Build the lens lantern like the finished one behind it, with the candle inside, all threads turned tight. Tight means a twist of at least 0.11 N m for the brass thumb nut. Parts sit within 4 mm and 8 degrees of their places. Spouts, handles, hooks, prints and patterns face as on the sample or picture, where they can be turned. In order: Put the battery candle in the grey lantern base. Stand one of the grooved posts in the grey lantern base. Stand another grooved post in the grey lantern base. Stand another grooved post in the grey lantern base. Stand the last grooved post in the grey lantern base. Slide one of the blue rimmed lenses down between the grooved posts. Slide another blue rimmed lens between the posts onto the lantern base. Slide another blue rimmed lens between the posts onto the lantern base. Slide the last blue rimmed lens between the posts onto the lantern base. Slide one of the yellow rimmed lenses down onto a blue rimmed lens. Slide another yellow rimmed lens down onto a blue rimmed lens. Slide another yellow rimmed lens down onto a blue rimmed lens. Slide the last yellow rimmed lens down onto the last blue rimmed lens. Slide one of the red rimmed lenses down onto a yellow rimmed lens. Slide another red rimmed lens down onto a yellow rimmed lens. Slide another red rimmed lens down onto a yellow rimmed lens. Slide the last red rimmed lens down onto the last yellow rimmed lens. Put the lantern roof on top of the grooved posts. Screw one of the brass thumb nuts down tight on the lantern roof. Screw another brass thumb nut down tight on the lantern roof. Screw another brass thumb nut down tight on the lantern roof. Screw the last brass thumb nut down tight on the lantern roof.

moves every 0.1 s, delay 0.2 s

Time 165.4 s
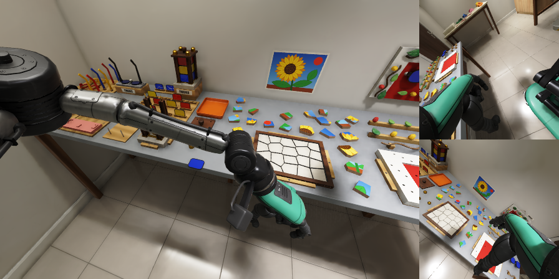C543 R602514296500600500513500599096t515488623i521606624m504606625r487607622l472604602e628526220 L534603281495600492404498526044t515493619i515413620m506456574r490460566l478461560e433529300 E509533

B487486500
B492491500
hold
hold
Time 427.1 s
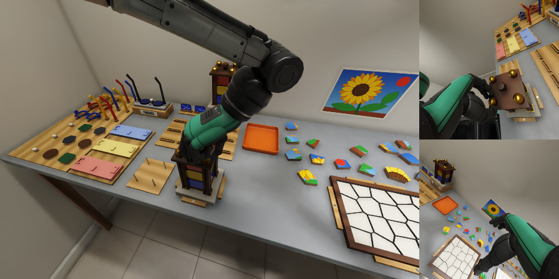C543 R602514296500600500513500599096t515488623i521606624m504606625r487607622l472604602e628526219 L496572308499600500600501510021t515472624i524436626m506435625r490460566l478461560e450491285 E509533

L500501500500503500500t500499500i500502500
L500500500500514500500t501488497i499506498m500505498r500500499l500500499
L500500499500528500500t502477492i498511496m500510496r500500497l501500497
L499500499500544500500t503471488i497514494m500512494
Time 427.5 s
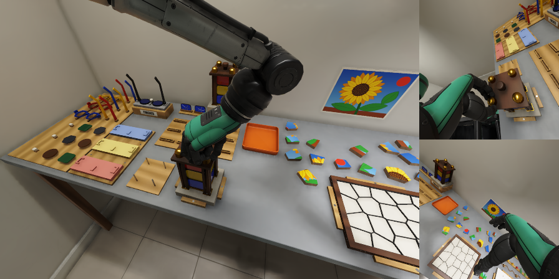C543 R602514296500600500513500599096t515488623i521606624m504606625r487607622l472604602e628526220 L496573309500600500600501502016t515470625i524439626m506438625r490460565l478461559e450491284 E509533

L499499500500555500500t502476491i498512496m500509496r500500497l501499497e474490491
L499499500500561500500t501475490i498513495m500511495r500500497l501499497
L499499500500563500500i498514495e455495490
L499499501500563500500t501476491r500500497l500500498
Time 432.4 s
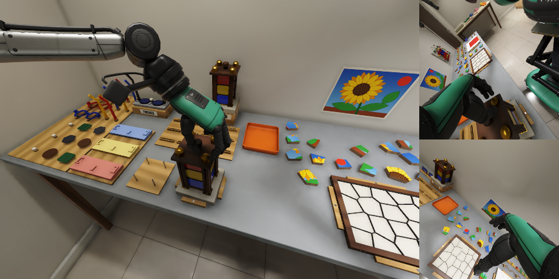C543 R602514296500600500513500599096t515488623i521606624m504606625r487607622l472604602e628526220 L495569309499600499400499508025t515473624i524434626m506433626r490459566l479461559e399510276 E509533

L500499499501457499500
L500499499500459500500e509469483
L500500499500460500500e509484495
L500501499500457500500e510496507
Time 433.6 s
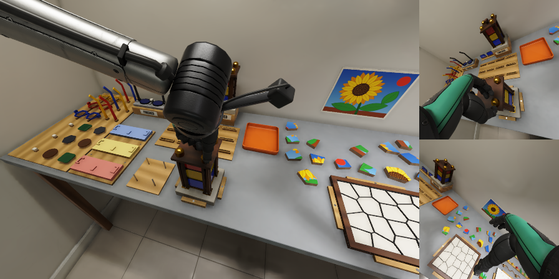C543 R602514296500600500513500599096t515488623i521606624m504606625r487607622l472604602e628526220 L495569309500600501554501416025t515473624i524434626m506433626r490460566l479461559e428488279 E509533

L500500499499436500500e545503508
L500501499499440501500e537504506
L500503499499450501500e528503503
L501506499499464500500
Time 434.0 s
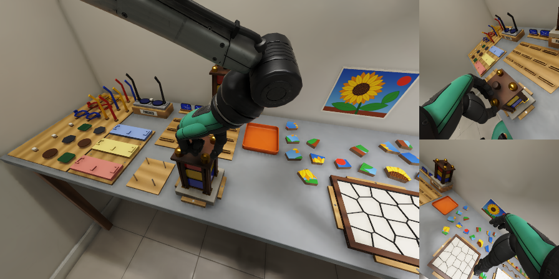C543 R602514296500600500513500599096t515488623i521606624m504606625r487607622l472604602e628526220 L496569309499600500599501485025t515473624i524434626m506433626r490460566l479461559e446489283 E509533

L500507499500481500500
L499506500
hold
L500501499
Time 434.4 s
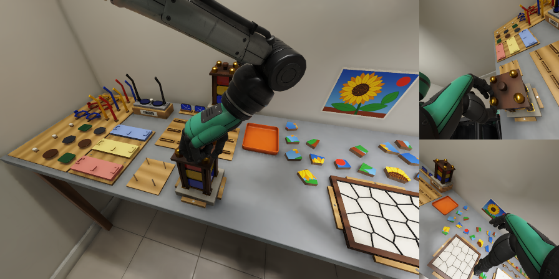C543 R602514296500600500513500599096t515488623i521606624m504606625r487607622l472604602e628526220 L496571308499600500600501509025t515473624i524434626m506433626r490460566l479461559e451491284 E509533

hold
hold
L500501500i500502500m501502500
L500503501t500496501i500506500m501506500
hold
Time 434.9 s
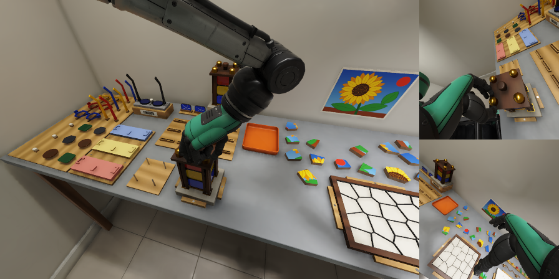C543 R602514296500600500513500599096t515488623i521606624m504606625r487607622l472604602e628526220 L496572308499600500600501509024t515473624i524434626m506433626r490460566l479461559e451491284 E509533

L500501500500502500500t500495500i500505500m500506500
L500499499500512499500t500498499i500502499m500501499
L500499499500525499500t501488496i499507498m499505497r500500499l500500499
L500500500500541500500t502479492i498511496m499510495r500500497l500500497
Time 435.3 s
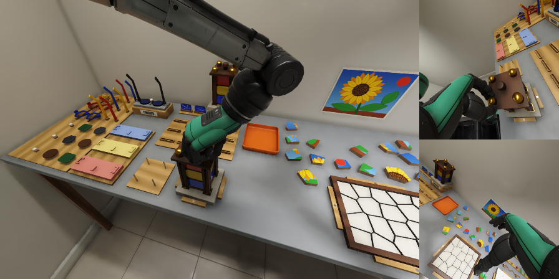C543 R602514296500600500513500599096t515488623i521606624m504606625r487607622l472604602e628526220 L496573308499600500600501507017t515470625i524438626m507439626r490460566l479461559e450491284 E509533

L500499500500551500500t502475490i498514495m499512495e479490491
L499498500500557500500t502475490i498514495r500500497l501500497
L499498500500558500500r500500497
L500499500500558500500t501476491l501499498e453499491
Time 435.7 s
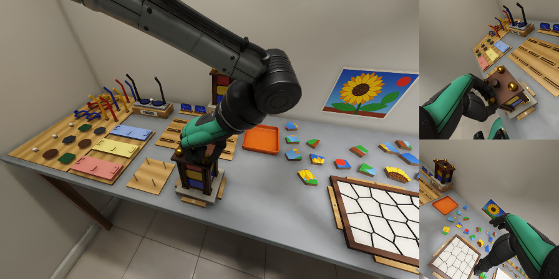C543 R602514296500600500513500599096t515488623i521606624m504606625r487607622l472604602e628526220 L496573309499600500587500450013t516467624i524439625m506440625r490460563l479461557e442487281 E509533

L500499500500558500500t501477491i497513495m500510495r500500497l500500498e444511494
L500499500500558500500t501479493i497512496m500509496l500500498e436525497
L500499501500558499500t500482494i497512496m501507497r500499497l500500498
L501501501499558499500t496485495i497513496l500499498
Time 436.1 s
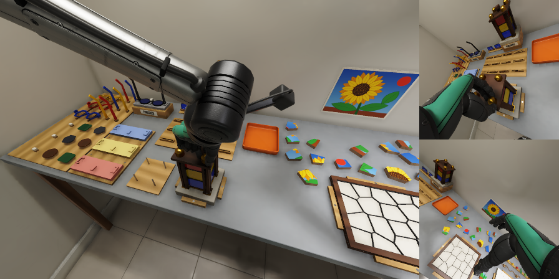C543 R602514296500600500513500599096t515488623i521606624m504606625r487607622l472604602e628526220 L495572309499600500524501403012t518466624i525437626m505441625r490460560l479460554e420491279 E509533

L501501501499558500500t495488496i498512496m500506497e447534485
L501499500500553500500m500505498r499499499l500499499
L501499500500548499500t499488496i499509497m500504498l500499499
L500499500500545499500i498508497r500499499
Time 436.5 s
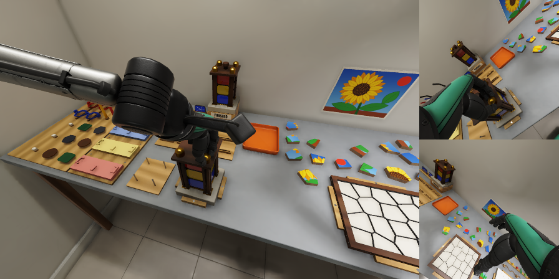C543 R602514296500600500513500599096t515488623i521606624m504606625r487607622l472604602e628526220 L495573309499600500447499415013t515468624i524439626m506441625r490459557l479460552e399504273 E509533

L500499500500545500500r500499499e488534506
L501499500500546500500t502485495i498508497m500507497e494542514
Re500500501 L500499500500550500500t502484495i499509497r500499499e504543520
L501499500500554500500t502482494i499510497m500507497
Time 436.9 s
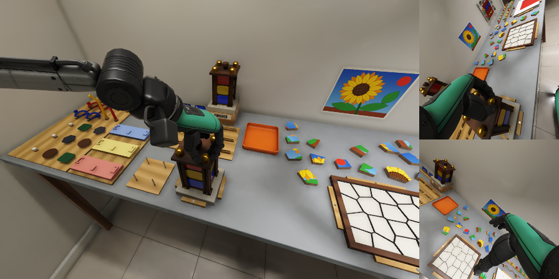C543 R602514296500600500513500599096t515488623i521606624m504606625r487607622l472604602e628526220 L495573309499600500407499464014t514468624i523439625m506440625r490458556l478459551e394518275 E509533

L501499500500550500500
L502499499500540499500i498511496
L501498498500524499500t500483494
L501498498500511500500t499483494
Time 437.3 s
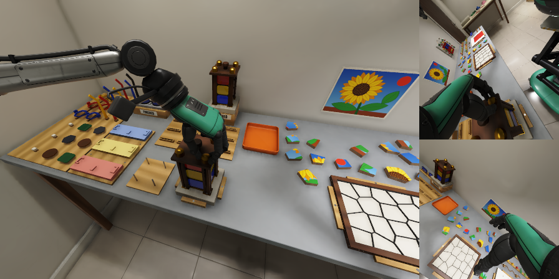C543 R602514296500600500513500599096t515488623i521606624m504606625r487607622l472604602e628526220 L496572309499600499405500532013t516468624i524439626m506441625r490457556l478459551e400527284 E509533

hold
hold
Lt499485495i498508497m500504498
Lt499494498i499503499m500502499
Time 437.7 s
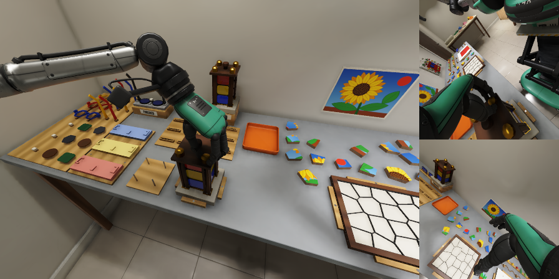C543 R602514296500600500513500599096t515488623i521606624m504606625r487607622l472604602e628526220 L496572309500600499411500546015t516470624i524439625m506441625r490457556l478459551e402528285 E509533

L500499499t500501500i500499500m500499500
Lt500501500
L500499499t500501500i500498500m500498500
Lt500501500i500498500m500498500
Lt500502500i500497500m500497500
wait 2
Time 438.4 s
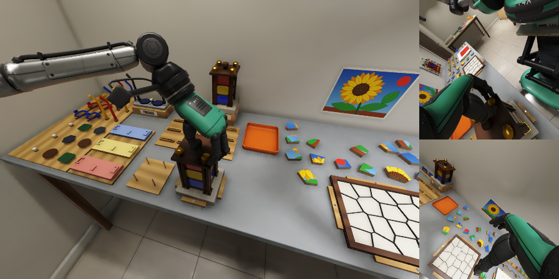C543 R602514296500600500513500599096t515488623i521606624m504606625r487607622l472604602e628526220 L496572309500600499411500546020t517472625i524436625m506438625r490457556l478459551e402528285 E509533

Lt499500500i500499500m500498500r500500503l500500503
L500500500500499500500t499499500m500498500r500501504l500501503
L499500500500492500500m500498500r500502507l501502506
L499500500500483500500r500501504
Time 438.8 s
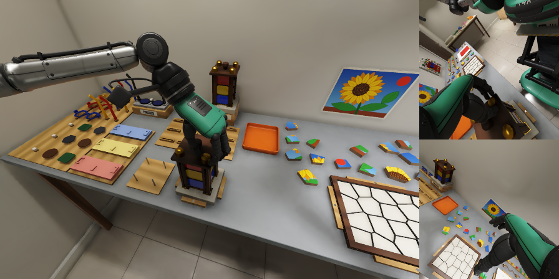C543 R602514296500600500513500599096t515488623i521606624m504606625r487607622l472604602e628526220 L496572309500600499411500545023t516473625i524435625m506435625r490458558l478459553e402528285 E509533

L499499500500472500500r500500503l500500503e483493485
L499499499500463500500r500500502l500500502
L499499499500457500500l500500502
L500499499500457500500r500500502
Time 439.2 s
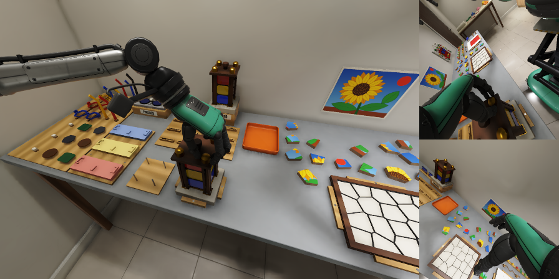C543 R602514296500600500513500599096t515488623i521606624m504606625r487607622l472604602e628526220 L496572309499600499401499511023t516472625i524434625m506434625r490459563l478460558e396525280 E509533

L500499500500463499500r500500502e492488488
L501500500500470499500r500501501
L501500500500482500500r500501501
L500500500500492501500
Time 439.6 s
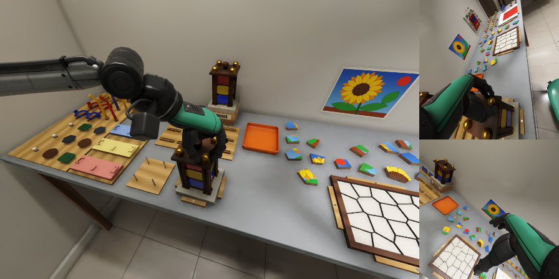C543 R602514296500600500513500599096t515488623i521606624m504606625r487607622l472604602e628526220 L496573309500600500410500456023t516472625i524434625m506434625r490460566l479461559e392521275 E509533

hold
L500500500500500500500
hold
hold
Lt499498500i499502500m500501500
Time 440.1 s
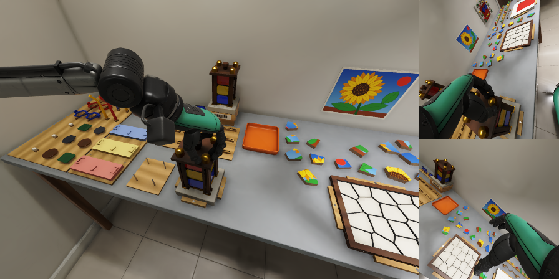C543 R602514296500600500513500599096t515488623i521606624m504606625r487607622l472604602e628526220 L496573309499600500412499453023t516472625i524434625m506434625r490460566l479461559e393521275 E509533

L501500500t499494500i499505500m500505500
Li500505500
Lt500500499i500505500m500505500
L501499500500504500500t501492498i500502499m500502499
L501500500500509500500t502480494i499507498m499507497r500499498l500500498
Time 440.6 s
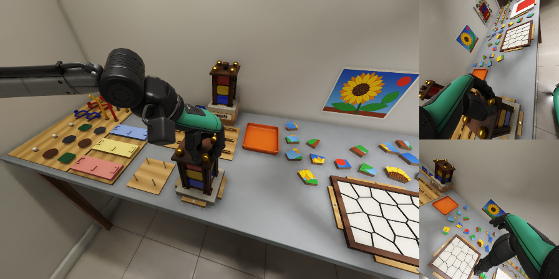C543 R602514296500600500513500599096t515488623i521606624m504606625r487607622l472604602e628526220 L496573309499600500412499453017t515471625i524439626m506439625r490460566l479461559e393521275 E509533

L500500500500517500500t503469488i498512495m499511494r500500497
L500499500500522500500t504465485i498514495m499513494l501500497
L501499501500523499500r500500497
L502499500500520499500t502468486i497514494r500500497l501499498e504503506
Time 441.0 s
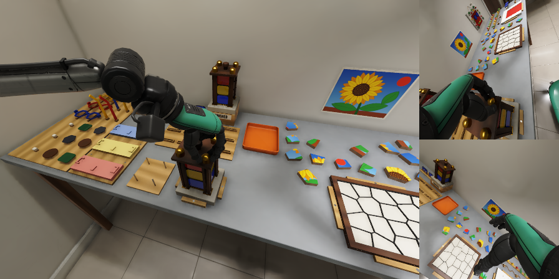C543 R602514296500600500513500599096t515488623i521606624m504606625r487607622l472604602e628526220 L496573309499600499404499472013t516468624i524440625m505440624r490460564l479461557e393523276 E509533

L502499500500512500500t501469487r500500497l500500498
L502498500500505500500t499470488m500510496r500500497l500500498
Lt498472488i497513495m501509496l500500498
Lt497472489i498512496m501508496r500499497l500499498
